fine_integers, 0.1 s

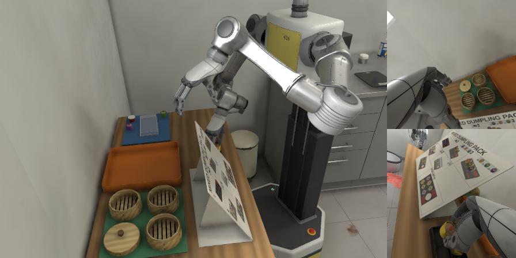R 431 -15 925, 1 1 -100, 86 50 2, 20, tips 14 26 134, 17 74 136, 7 48 68, -11 46 60. L 624 257 1329, 0 0 -100, -100 0 0, 104, tips 9 10 133, 25 -112 135, 7 -113 135, -11 -113 131. Base. Camera 921 1012 1769, -29 -79 -55, -92 38 -6
43121,-1540,92543,15632,27134,191,1951,1447,2556,13391,1670,7409,13551,665,4845,6811,-1078,4646,6011,62424,25697,132935,22205,-22198,-20,10370,877,990,13309,2492,-11246,13485,653,-11255,13531,-1135,-11311,13133,0,0,0

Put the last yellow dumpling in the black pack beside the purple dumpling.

43160,-1541,91670,15631,27135,198,452,1549,3681,13114,1801,6288,13231,666,4847,6836,-1076,4650,6005,62442,25683,132932,22204,-22197,-17,10370,877,990,13309,2492,-11246,13485,653,-11255,13531,-1135,-11311,13133,22,-15,5
